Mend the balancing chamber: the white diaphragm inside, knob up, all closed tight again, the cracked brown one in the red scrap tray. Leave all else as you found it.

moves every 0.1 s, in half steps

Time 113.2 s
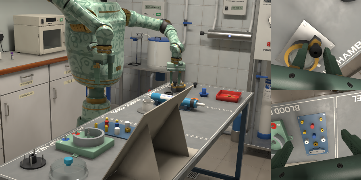C516 R467601645500600500540500592110e408505659 L566638795500600500400500493035e552558861

L498498501501384498500
L498500501502384499500
L500500500502384501500
L501500498500386500500
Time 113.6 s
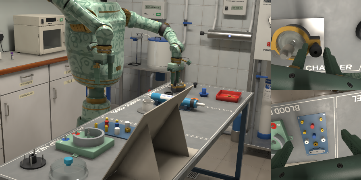C516 R467601645500600500540500592110e408505659 L566638795500600500438500421035e550562863

L500500500501386498500
L499500502501384498500
L500498500500384500500
L498498499500384500500
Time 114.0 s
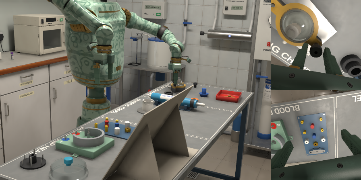C516 R467601645500600500540500592110e408505659 L566638795500600500517500401035e548567864

L498500499502384501500
L500500500502384501500
L500500500501384498500
L500500500501384498500e491520502
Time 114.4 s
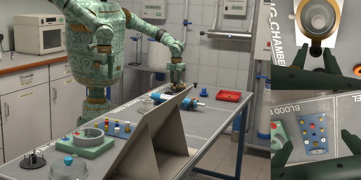C516 R467601645500600500540500592110e408505659 L566638795500600500579500438035e545573864

L498500499500384500500
L500500500500386500500
L500500500500386500500
L500498500502392501500
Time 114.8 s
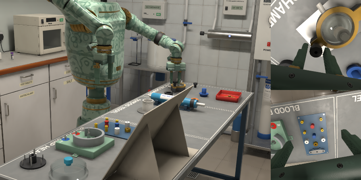C516 R467601645500600500540500592110e408505660 L565638795500600500596500527035e543578864

L499498502502430501500
L499500502500472500500
hold
L498500499
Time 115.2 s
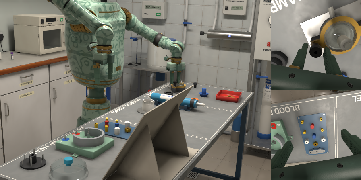C516 R467601645500600500540500592110e408505660 L565638795500600500588500547035e542580864

L498498499500502500477
hold
L500500500
hold
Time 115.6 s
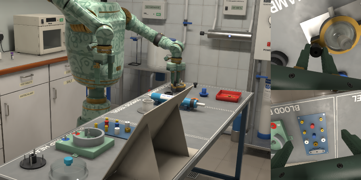C516 R467601645500600500540500592110e408505660 L566638795500600500589500546025e542580864

L498500499500508500500
L498500499500546500500
L498500499500588500500
L498500499500612500500
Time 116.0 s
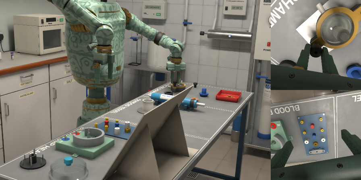C516 R467601645500600500540500592110e408505660 L566638795500600500600500506025e543578864

L498500499500616500500
L498500499500616500500
L498500499499616502500
L498500499499616502500
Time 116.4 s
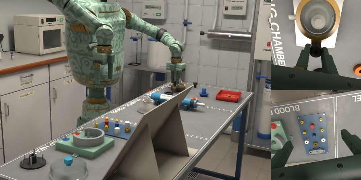C516 R467601645500600500540500592110e408505660 L566638795500600500578500438025e546572864

L498500499499616502500
L498500499499616502500
L498500499499616502500
L498500499499616502500
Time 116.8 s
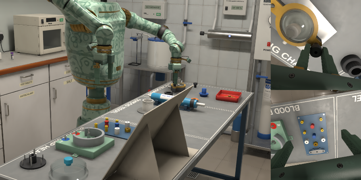C516 R467601645500600500540500592110e408505660 L566638795500600500496500400025e548567864

L498500499499616502500
L498500499499616502500
L498500499499616502500
L498500499499616502500
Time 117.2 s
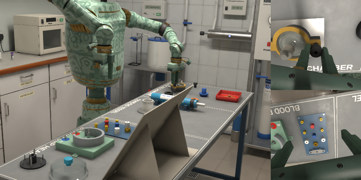C516 R467601645500600500540500592110e408505660 L566638795500600500423501436025e550562863

L498502499499616502500
L498502499499616502500
L498502499499616502500
L498502499499616502500
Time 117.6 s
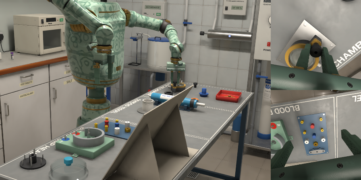C516 R467601645500600500540500592110e408505660 L566638795501600500400501504025e552558861

L498502499499616502500
L498502501499616504500
L498502501499616504500
L498502501499616502500
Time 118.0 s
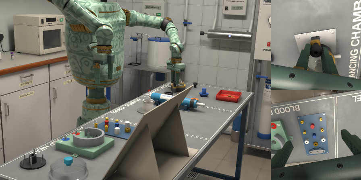C516 R467601645500600500540500592110e408505660 L566638795501600500445501583025e553553860

L498502501499616502500
L498502501499616502500
L498502501500608500511e506476485
L498502501500570500500
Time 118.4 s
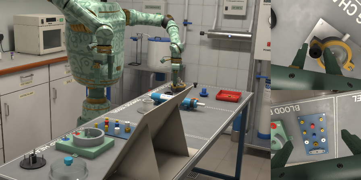C516 R467601645500600500540500592110e408505659 L565638795500600500520500598036e554549858

hold
hold
L500498500500492500500
L500498500500454500500
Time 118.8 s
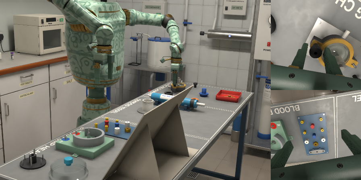C516 R467601645500600500540500592110e408505659 L565638795500600500523500597036e554548857

L500500500502410501500
L500500500502388501500
L500500500500384500500
L500498500501384498500
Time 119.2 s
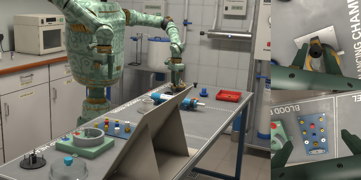C516 R467601645500600500540500592110e408505659 L566638795500600500453500588036e553552859

L499498502501384498500
L498500501500384500500
L498500499500384500500
L500500500500384500500
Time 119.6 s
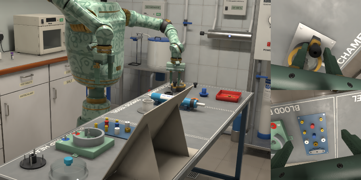C516 R467601645500600500540500592110e408505659 L565638795500600500403500524036e552556861

L500500500501386498500
L500500500502386501500
L500498500502384501500
L500498500501384498500
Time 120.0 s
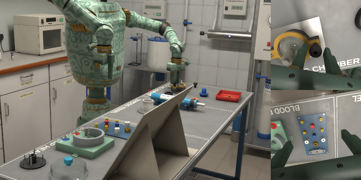C516 R467601645500600500540500592110e408505659 L566638795500600500423500436036e550561862

L500500500501384498500
L500500500500384500500
L500500500500384500500
L500500500502384501500
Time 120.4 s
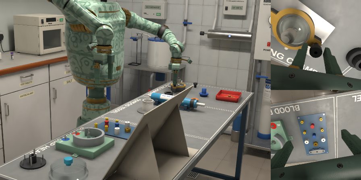C516 R467601645500600500540500592110e408505659 L566638795500600500497500400036e548566864

L498500499502386501500
L498500499501386498500
L500500500501384498500e491518502
L500498500502384501500
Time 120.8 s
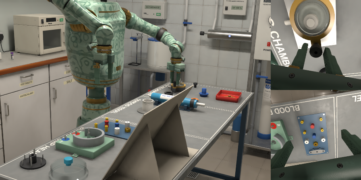C516 R467601645500600500540500592110e408505659 L566638795500600500572500430036e546571864

L500498500502384501500
L499500502500384500500
L500500500501384498500
L498500499500386500500
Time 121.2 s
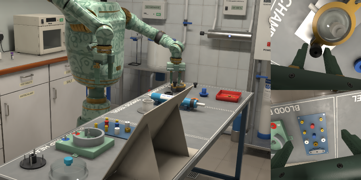C516 R467601645500600500540500592110e408505659 L565638795500600500600500507036e544576864

L498500499500392500500
L499500502500430500500
hold
L500498500
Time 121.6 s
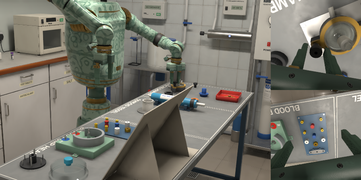C516 R467601645500600500540500592110e408505659 L565638795500600500588500547036e541580864

hold
L500498500500500500476
L500500500
hold
hold
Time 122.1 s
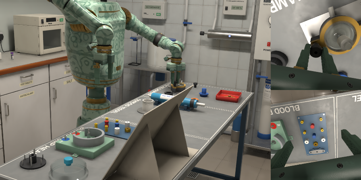C516 R467601645500600500540500592110e408505659 L566638795500600500588500547025e542580864

L498500499500508500500
L498500499500548500500
L498500499500590500500
L498500499500612500500
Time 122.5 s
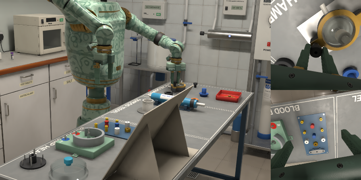C516 R467601645500600500540500592110e408505659 L566638795500600500599500516025e543577864

L498500499500616500500
L498500499500616500500
L498500499500616500500
L498500499500616500500
